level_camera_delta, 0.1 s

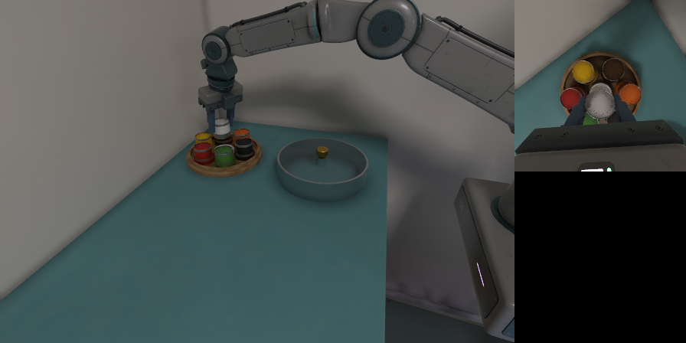R -121 329 746, -14 97 19, 79 -1 61, 49. Base. Camera 1294, -3 55 83, 100 5 0

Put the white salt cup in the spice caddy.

R500506500500500500490 B500500500
